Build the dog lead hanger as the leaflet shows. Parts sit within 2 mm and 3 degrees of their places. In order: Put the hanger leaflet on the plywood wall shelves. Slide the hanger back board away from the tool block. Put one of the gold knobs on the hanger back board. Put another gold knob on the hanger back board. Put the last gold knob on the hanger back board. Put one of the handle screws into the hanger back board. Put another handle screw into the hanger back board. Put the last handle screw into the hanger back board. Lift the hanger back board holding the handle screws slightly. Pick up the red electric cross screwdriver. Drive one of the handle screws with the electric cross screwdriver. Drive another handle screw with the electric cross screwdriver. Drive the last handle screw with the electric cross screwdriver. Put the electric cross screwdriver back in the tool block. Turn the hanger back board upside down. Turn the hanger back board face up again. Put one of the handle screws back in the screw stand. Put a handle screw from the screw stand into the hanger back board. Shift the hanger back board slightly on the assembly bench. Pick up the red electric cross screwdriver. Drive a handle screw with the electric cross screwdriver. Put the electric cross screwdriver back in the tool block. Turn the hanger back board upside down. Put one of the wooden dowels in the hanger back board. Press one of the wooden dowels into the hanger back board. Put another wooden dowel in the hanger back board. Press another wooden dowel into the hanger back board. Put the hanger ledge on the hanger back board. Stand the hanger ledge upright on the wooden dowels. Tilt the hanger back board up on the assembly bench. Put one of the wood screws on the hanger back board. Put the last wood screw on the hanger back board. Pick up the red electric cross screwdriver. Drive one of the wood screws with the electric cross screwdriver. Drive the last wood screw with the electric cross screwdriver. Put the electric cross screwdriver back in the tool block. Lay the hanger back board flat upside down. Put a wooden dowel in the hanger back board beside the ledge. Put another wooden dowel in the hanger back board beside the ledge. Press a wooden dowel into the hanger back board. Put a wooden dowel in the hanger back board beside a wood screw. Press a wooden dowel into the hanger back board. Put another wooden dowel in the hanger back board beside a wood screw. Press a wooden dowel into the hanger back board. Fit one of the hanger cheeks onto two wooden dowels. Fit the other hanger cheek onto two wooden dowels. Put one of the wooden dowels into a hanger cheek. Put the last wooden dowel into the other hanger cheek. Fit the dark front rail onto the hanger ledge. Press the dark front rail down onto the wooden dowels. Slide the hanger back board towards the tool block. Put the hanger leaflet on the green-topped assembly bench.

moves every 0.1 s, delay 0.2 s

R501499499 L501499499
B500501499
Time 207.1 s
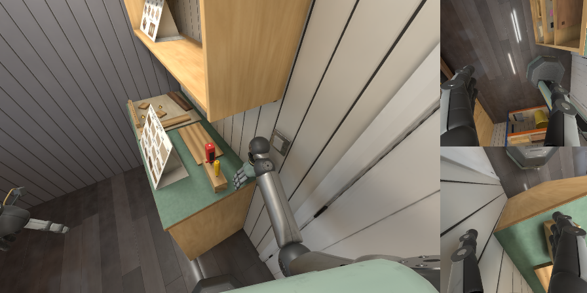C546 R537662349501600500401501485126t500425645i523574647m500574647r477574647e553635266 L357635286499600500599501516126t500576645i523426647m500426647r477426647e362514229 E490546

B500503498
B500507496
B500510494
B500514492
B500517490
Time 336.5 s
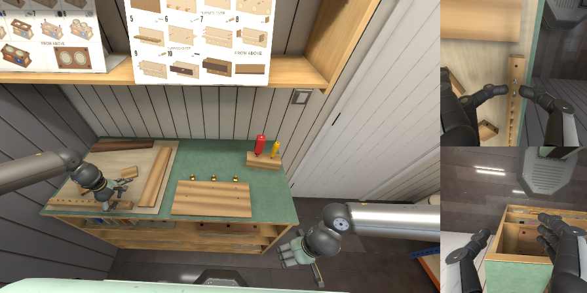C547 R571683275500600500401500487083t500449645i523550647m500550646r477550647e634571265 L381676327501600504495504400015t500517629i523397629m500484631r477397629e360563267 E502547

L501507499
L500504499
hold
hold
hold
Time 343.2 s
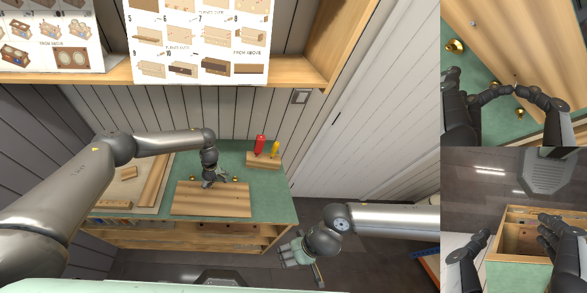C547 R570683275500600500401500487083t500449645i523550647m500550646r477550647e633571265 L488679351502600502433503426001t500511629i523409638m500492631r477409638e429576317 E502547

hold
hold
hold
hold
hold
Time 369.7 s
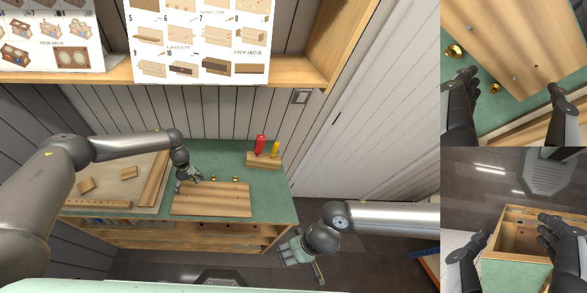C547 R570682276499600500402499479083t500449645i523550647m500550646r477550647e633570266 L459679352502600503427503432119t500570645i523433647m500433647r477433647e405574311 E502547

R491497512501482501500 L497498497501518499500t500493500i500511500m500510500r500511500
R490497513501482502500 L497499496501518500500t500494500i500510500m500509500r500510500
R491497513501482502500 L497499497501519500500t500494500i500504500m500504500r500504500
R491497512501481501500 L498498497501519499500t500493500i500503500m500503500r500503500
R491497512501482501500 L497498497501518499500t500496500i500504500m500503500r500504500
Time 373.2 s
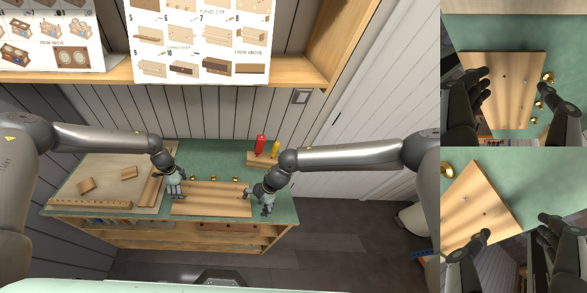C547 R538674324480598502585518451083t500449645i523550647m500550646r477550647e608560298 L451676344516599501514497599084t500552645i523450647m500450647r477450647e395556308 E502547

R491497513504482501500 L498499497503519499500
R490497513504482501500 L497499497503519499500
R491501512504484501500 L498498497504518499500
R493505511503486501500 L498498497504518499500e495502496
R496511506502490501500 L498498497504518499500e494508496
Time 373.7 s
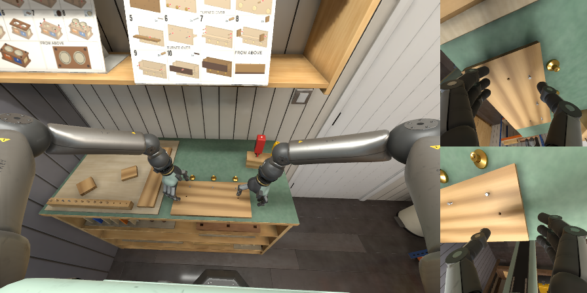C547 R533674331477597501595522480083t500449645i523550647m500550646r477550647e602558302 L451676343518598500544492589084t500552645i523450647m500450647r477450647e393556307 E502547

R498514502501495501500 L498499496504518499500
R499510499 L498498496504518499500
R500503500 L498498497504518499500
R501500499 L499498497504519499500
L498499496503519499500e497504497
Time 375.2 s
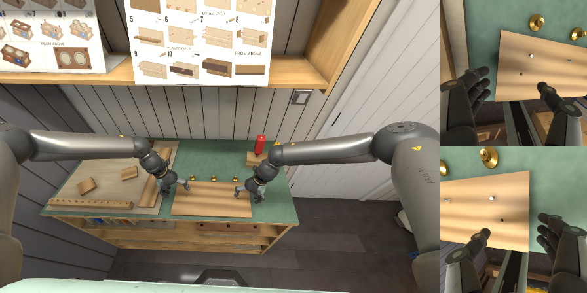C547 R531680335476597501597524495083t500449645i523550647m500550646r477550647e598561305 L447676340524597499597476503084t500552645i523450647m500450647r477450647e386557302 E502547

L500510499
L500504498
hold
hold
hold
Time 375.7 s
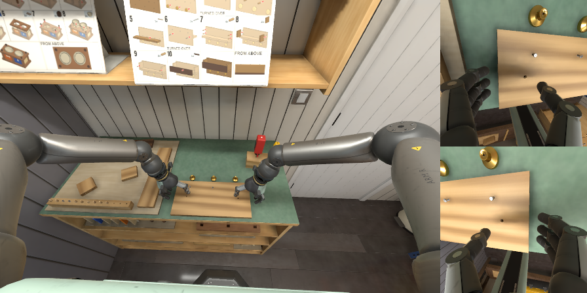C547 R531680335476597501597524495083t500449645i523550647m500550646r477550647e598561304 L447681340524597499597476495084t500552645i523450647m500450647r477450647e388560303 E502547

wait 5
L501499499
hold
L501499499
L501499499
hold
hold
R499507501 L501506499
R498513503501500500500 L503513500
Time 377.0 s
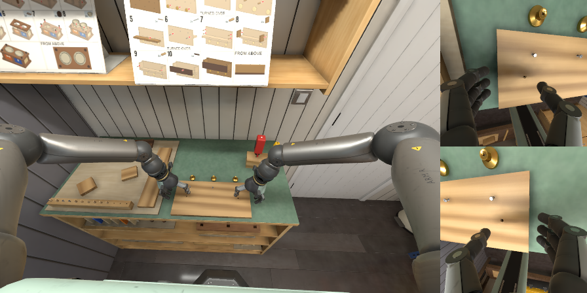C547 R531680335476597501597524495083t500449645i523550647m500550646r477550647e598561304 L447681340524597499597476495084t500552645i523450647m500450647r477450647e388560303 E502547

R498514504 L503513500
R498510503 L503508500
R497506501 L504504499
R496502500 L506502498
R493500499 L508501498
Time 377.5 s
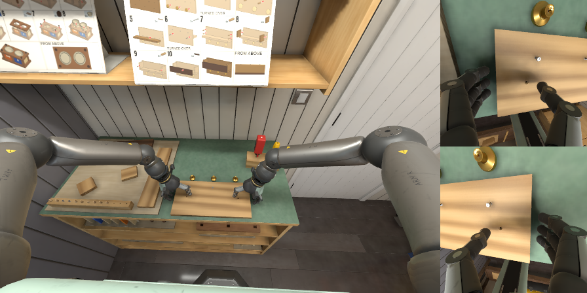C547 R530685336476597501597524496083t500449645i523550647m500550646r477550647e595565305 L448686340524597499597476495084t500552645i523450647m500450647r477450647e390564304 E502547

R490499499 L510500499
R488499499 L511499499
R488499500 L512499499
R490499500 L510499499
Ri500495501m500495501r500495501 L508499499i500505501m500505500r500505501
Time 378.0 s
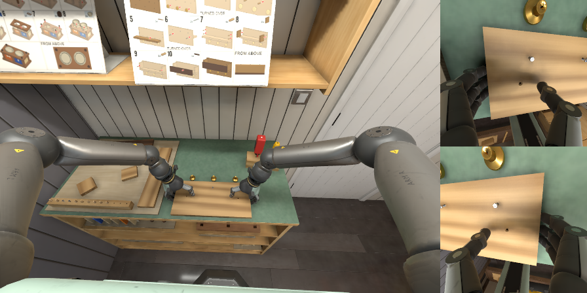C547 R526686337477597501597523495086t500449645i523552646m500552646r477552646e592566307 L451687340524597499597476496086t500552645i523448646m500448647r477448646e392565306 E502547

Ri500492501m500493501r500493501 Li500508501m500508500r500507501
Ri500491501m500491501r500491501 Li500509501m500509500r500509501
Ri500490501m500490501r500490501 Li500511501m500510501r500510501
Ri500489501m500489501r500489501 Li500511501m500511501r500511501
Ri500488501m500488501r500488501 Li500512501m500512501r500511501
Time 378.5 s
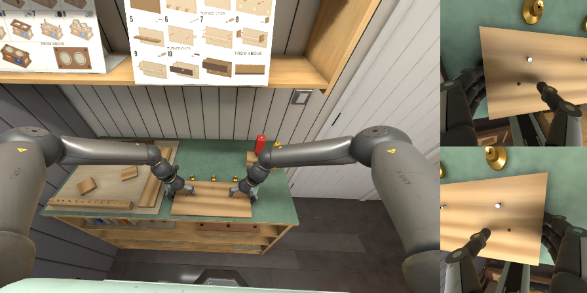C547 R525686337478597501597522495089t500449645i523556646m500556646r477556646e590566307 L453687340522597499597478496089t500551645i523444646m500445646r477445646e394565306 E502547

R494496499i500487501m500487502r500487501 L507496499i500513501m500512501r500512501
R494489502501500502500i500487500m500487501r500487500 L507488501502501497500i500513501m500513501r500512501
R493481505502500502500i500487501m500487501r500487500 L508481504503501497500i500514501r500513501
R493477507504499502500i500486500m500486500r500487500 L509477507503501498500m500513500r500513500
R495481509505499502500i500489500m500489500 L508480510504500499500i500514500m500513500
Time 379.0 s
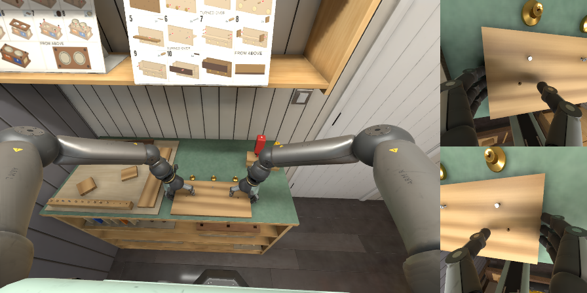C547 R526684337478598502597522495087t500449645i523553646m500553647r477553646e591565307 L452685340523597500597477495087t500552645i523447646m500447646r477447647e392564305 E502547

R501490514506500500500i500501500m500499500r500501500 L502489513506500500500i500500499m500501500r500499500
R502495519507500500500i500507500m500507500r500507500 L501494518507500499500i500493500m500493500r500493500
R501497521508500500500i500508500m500508500 L501497521508500499500i500491500m500492500r500492500
R501498520508500500500r500505500 L501499521508500500500m500494500
R501499516507500500500 L501499516507500500500
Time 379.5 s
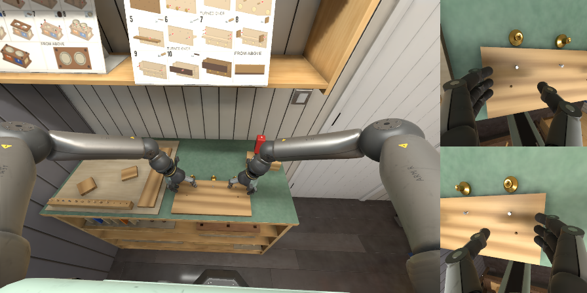C547 R524677346477597512597524498080t500448645i523546647m500546647r477546647e592561307 L454678349525596510597476492080t500552645i523454647m500454647r477454647e391561305 E502547

R502499511505500500500 L501499511505500499500
R501499505
L501499501501499500500
L501499499
hold
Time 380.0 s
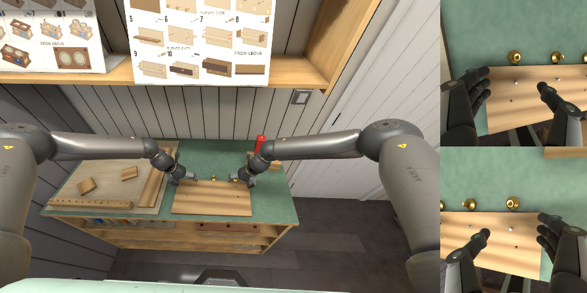C547 R524677353477595520597523500083t500448645i523549647m500549647r477550647e592561307 L455678356526595518597476490084t500552645i523451647m500450647r477450647e391561305 E502547

R501499499
hold
hold
hold
hold
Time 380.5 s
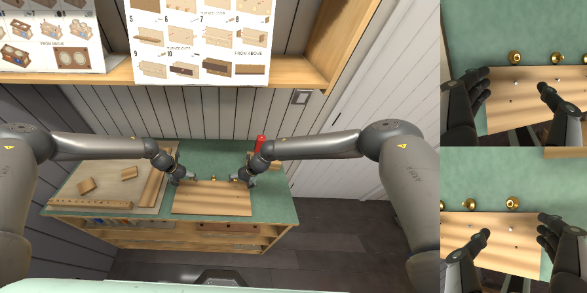C547 R525677353477595520597523500083t500448645i523549647m500549647r477550647e592561307 L455678356525595518597476491084t500552645i523451647m500450647r477450647e391561305 E502547

hold
hold
R508502492498500500500 L492501493498501500500
R514504484495500500500 L485503486495501501500
R514506478492500501500 L483505480492500501500
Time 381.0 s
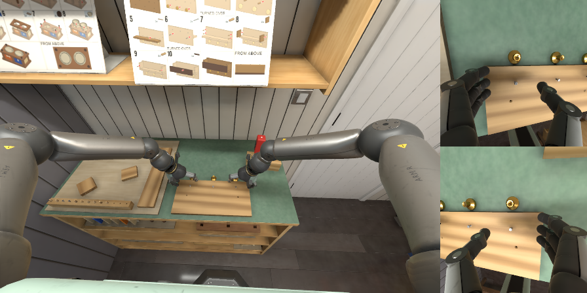C547 R525677353477595520597523500083t500448645i523549647m500549647r477550647e592561307 L455678356525595518597476491084t500552645i523451647m500450647r477450647e391562305 E502547

R511507476490500501500 L486506477491500501500
R506508478491500500500e503513497 L491507478491500500500
R503508482493500500500 L496507480491500500500
R501508487495500500500 L499509486494500501500
R500508492496500500500 L501511492497500501500
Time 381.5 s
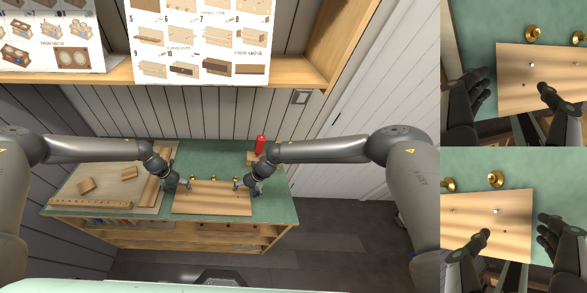C547 R530681341476597506597524497083t500448645i523549647m500549647r477550647e596563305 L447681345525597504597476494084t500552645i523451647m500450647r477450647e388561303 E502547

R499508495 L502509496
R498507497 L502506498499500500500
R495504499 L505503498e508501505
R493502500 L508501498
R490500500 L511499499
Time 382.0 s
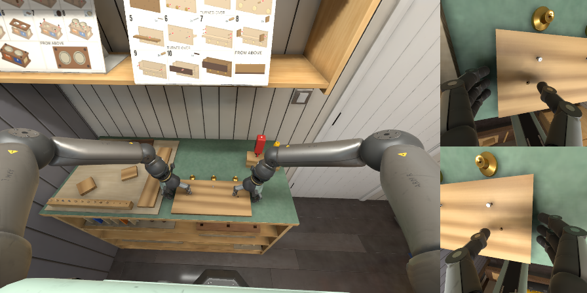C547 R530685338476597501597524496083t500448645i523549647m500549647r477550647e595567305 L448686342524597498597476495084t500552645i523451647m500450647r477450647e391564304 E502547

R488499499 L513500499
R487499499 L514499499
R485499499500500501500m500498500 L515498498
R487498499i500495501m500495500r500495501 L513499498m500505500
Ri500491501m500491501r500491501 Li500509501m500508501r500508501
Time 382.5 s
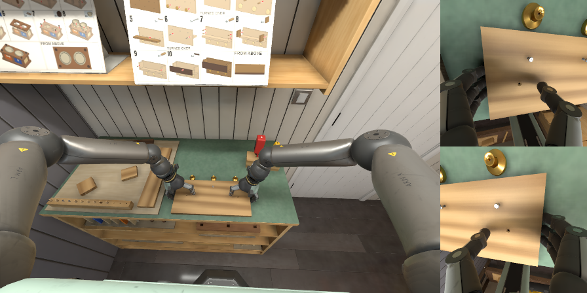C547 R525686339478597501597523495090t500448645i523556646m500556646r477555646e591568306 L452687342523597499597477496090t500552645i523444646m500445646r477445646e394565307 E502547

Ri500488501m500488501r500488501 Li500512501m500511501r500511501
R492499499i500487501m500486501r500486501 Li500513501m500513501r500513501
Ri500485501m500485501r500485501 Li500515501m500515501r500514501
Ri500484501m500484501r500484501 Li500516501m500516501r500515501
Ri500483502m500483501r500483502 Li500517501m500517501r500516501
Ri500483502m500483501r500482502 Li500518501m500518501r500517501
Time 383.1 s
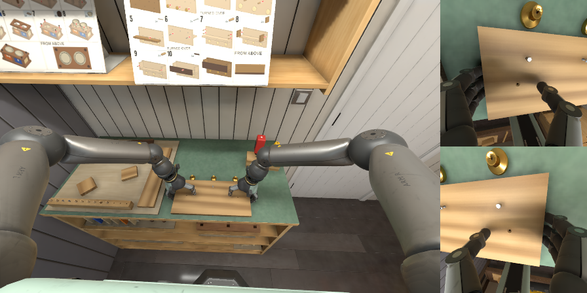C547 R525686339478598501598522495090t500449645i523557645m500557646r477557646e590569307 L453687342521598499598479496091t500552645i523443645m500443646r477443645e395565307 E502547

Ri500482501m500482501r500482501 Li500518501m500518501r500518501
Ri500482501m500482501r500482501 Li500519501m500519501r500518501
Ri500482500m500482500r500482500 Li500519501m500519501r500518501
Ri500482500m500481500r500481500 Li500520501m500519501r500519501
Ri500481500r500481500 Lm500519501
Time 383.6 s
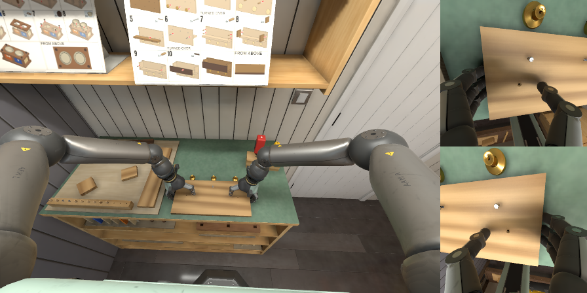C547 R525686339479598501598521495087t500448645i523553646m500553646r477554646e590569307 L452687341521598499598479496088t500552645i523446646m500446646r477446646e395565307 E502547

R487495500m500481500r500481500 L513495500i500520500m500519500r500519500
R487489500501499504500i500481500m500481500r500481500 L514489500501501496500
R487482502502499504500m500481500r500480500 L514482501m500519500
R487476504503499504500i500481500m500480500 L515476503503501496500i500520500r500519500
R487476507504499503500 L515477507504501496500m500519499
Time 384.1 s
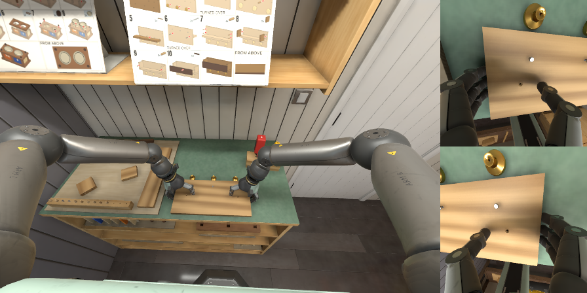C547 R526686338479598501598521495086t500448645i523552646m500552646r477552646e591568306 L452686341521598499598479496086t500552645i523448647m500448647r477448647e394564306 E502547

R487483512506499503500i500480500r500480500 L515483512506501496500m500520499
R486489517508499503500m500480500 L515489517508501497500
R486492521510499503500r500479500 L515493520510501497500i500521500r500519500
R487493521510499503500m500480499r500479499 L516494521510502496500m500520499
R486494515508499504500 L516494515508502496500
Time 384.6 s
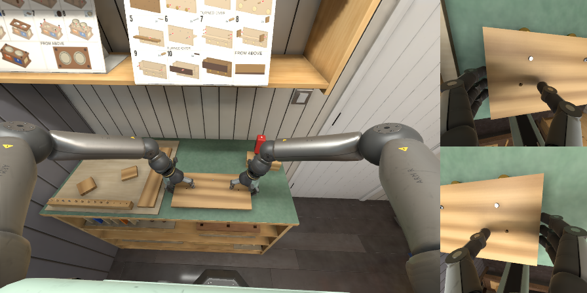C547 R526678345480597511598521497085t500448645i523551647m500551647r477551647e593564306 L452679348521597508598479494085t500552645i523449647m500449647r477449647e391561305 E502547

R486494510506499503500 L516494510506501497500i500521499m500520499r500519499
Ri500480500 L516494504
R485494501 L516494501m500520499r500520499
Ri500481499m500480499 L516494500501502496500
R485494499501498504500 Li500521499m500520499
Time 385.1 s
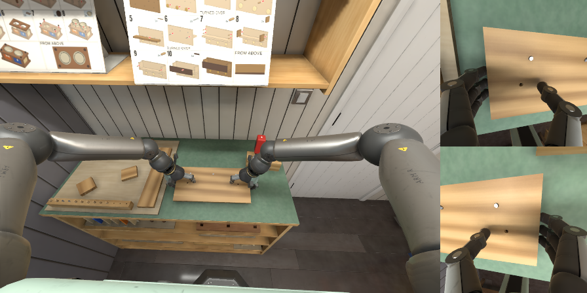C547 R527678351480596520598520499084t500448645i523550647m500550646r477551647e593564306 L452679354522596518598480492085t500552645i523449647m500449647r477450647e391561305 E502547

R485494499
hold
hold
Lm500521499
Rr500479499
Li500521499
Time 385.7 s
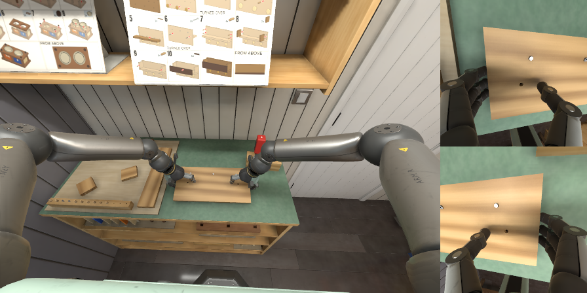C547 R527678352480596520598521499084t500448645i523550647m500550646r477550647e593564306 L452679354522596518597479492085t500552645i523449647m500450647r477450647e391561305 E502547

Li500521498
Rr500479498
Li500521498
R485494499501499503500 L516496500r500519499
R485496499i500481498 L517498500
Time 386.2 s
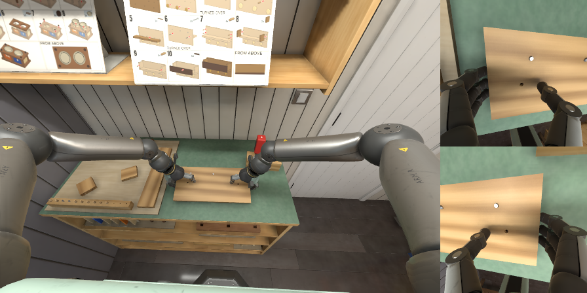C547 R527679352480596520598521499084t500448645i523550647m500550646r477550647e593564306 L452679354522596518597479492084t500552645i523450646m500450647r477450647e391561305 E502547

R484499499 L517500500
R484501499500499504500 L517501499
R484499499r500480499 L516499499
Ri500482499m500481500 L516497499
R483495499
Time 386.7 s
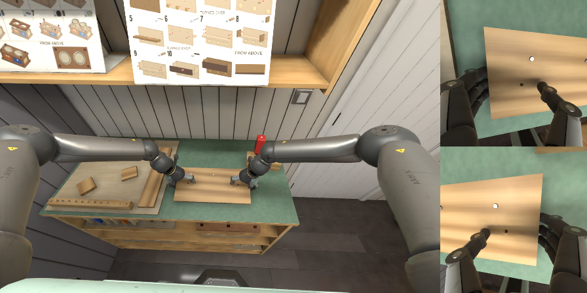C547 R527681351480596520598520498083t500448645i523549646m500549646r477549646e593565306 L452682354522596518597479492084t500552645i523450646m500450647r477450647e392563305 E502547

L516495499i500520499
Ri500482500r500481499
L516494499
R484494499i500483500 L517494498
R484494498 Lm500520499r500518499
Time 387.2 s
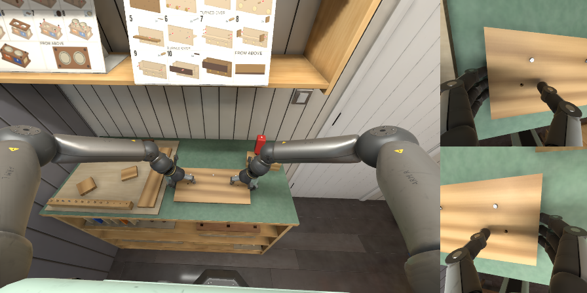C547 R527681351480596520598520498083t500448645i523549646m500549647r477550646e592566306 L452682355522596518597479492084t500552645i523450646m500450647r477450647e392563305 E502547

R485494498 L517494498
Rm500481499 L518494499
R486494500 Li500520500m500519499
L518494500
R485494501m500482499 L518494501
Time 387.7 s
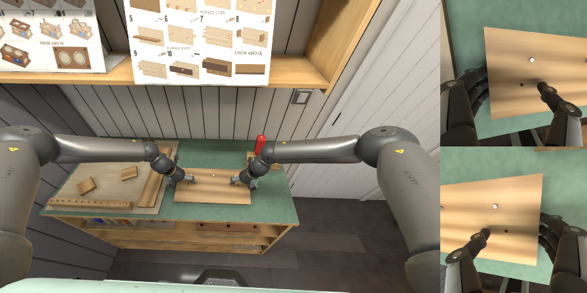C547 R527681351480596520598520499084t500448645i523550646m500550647r477550646e593566306 L452682354522596518597479492084t500552645i523450646m500450647r477450647e392563305 E502547

R485494501i500483500
R484494501 L516494501500502496500
R483494501
R482494501 L515494501i500520499
R481494500 L514494500
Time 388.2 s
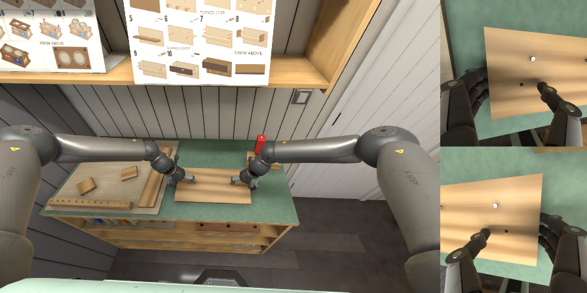C547 R528681352480596520598520498084t500448645i523550647m500550647r477550646e593566306 L452682355522596517597479492084t500552645i523450647m500450647r477450647e392563305 E502547

R481493498 L514494499
R482493497 L515494497r500517499
R483494497i500483500 L515494496
R483494497r500481500 L516494496
R485494496 L517494497
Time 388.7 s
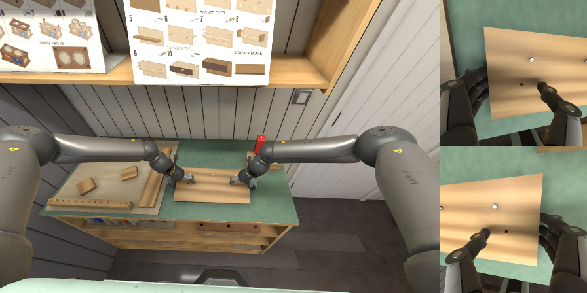C547 R527681352480596520598520499084t500448645i523550647m500550647r477550646e592566306 L452682355523596517597479492084t500552645i523450647m500450647r477450647e392563305 E502547

R486494497 L518494497
R487494498 L519494498
R488494499 L520495499i500519499
R488494500 L520495500
R487494502 L519494501
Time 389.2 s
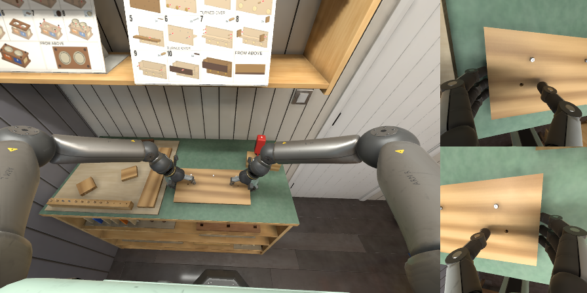C547 R527681351480596520598520499084t500448645i523550647m500550647r477550647e593566306 L452682354523596517597479492084t500552645i523450647m500450647r477450647e391563305 E502547

R486494503r500480499 L518494502
R484494503i500483499 L517494503m500518499
R483494502 L515494502
R482494502 L514494501
R481494500 L513494500
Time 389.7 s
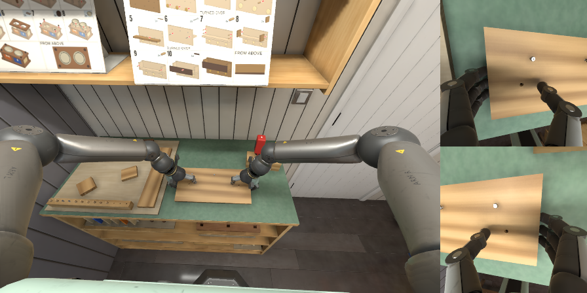C547 R528681352480596520598520498084t500449645i523550647m500550647r477550647e593566306 L453682355522596517597479492084t500552645i523450647m500450647r477450646e393564306 E502547

R481494499 L513494499
R481494498 L513494498
R482493497 L514494497
R483494496 L515494496501502497500
R484494496r500480498 L516494496r500516500
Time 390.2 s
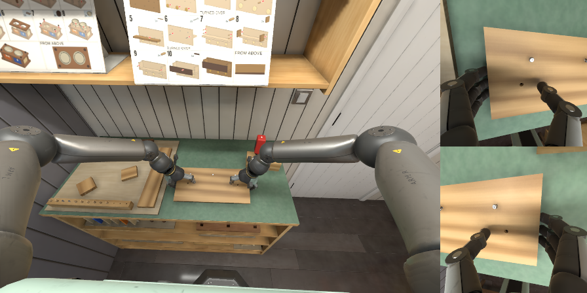C547 R527681352480596520598520498084t500449645i523550647m500550647r477550647e592566306 L451682355523596517597479492084t500552645i523450647m500450647r477450647e392563305 E502547

R485494496 L517494496
R487494497 L519494497
R488494498 L520494498
L520494499
R485494501 L517495501
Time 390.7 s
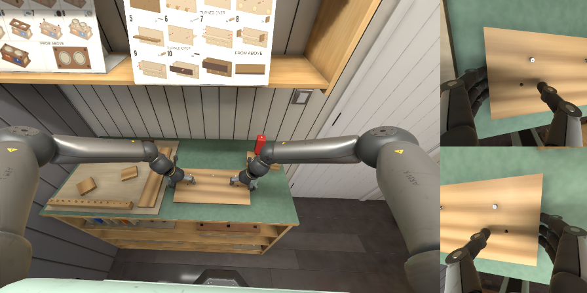C547 R527681351480596520598520499084t500449645i523550647m500550647r477550646e593566306 L452682354522596518597479492084t500552645i523450647m500450647r477450647e391563305 E502547

R484495503r500480499 L516495502
L516495502
R484495500 L516496500
R484497499 L516497499
R485498499 L515498499
